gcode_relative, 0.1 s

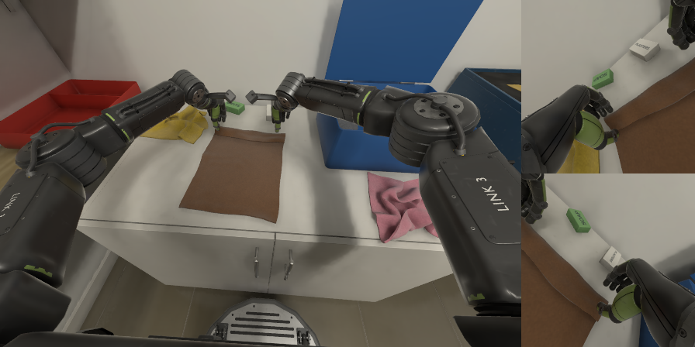R 701 -23 69, 9 0 -100, 99 12 9, 31, tips 15 24 124, 21 70 125, 4 70 125, -12 71 122, -28 73 110. L 701 182 69, 9 0 -100, -99 13 -9, 32, tips 14 -23 124, 21 -70 125, 4 -70 125, -13 -71 121, -28 -73 109. Base. Head 3 49. Camera 102 5 484, 66 3 -75, 5 -100 0

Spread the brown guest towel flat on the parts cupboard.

T1 G91 G1 X1.6 Y-0.1 Z-2.5 A-0.3 B1.7 C-0.3 S31.7
T2 G91 G1 X2.2 Y-0.5 Z-2.3 A0.2 B1.8 C0.0 S31.9
